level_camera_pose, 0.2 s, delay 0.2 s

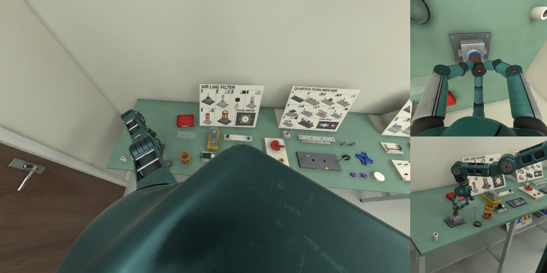R -342 757 390, -21 97 13, -79 -25 55, 25, tips 0 -20 152, 18 10 152, -18 10 152. Base. Camera 1718, 0 87 50, 100 0 0
R415689348479597513421475555025t500500500i500500500m500500500 B500500500

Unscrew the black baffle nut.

R414689348477597492408476469010t500514494i484490492m516490492
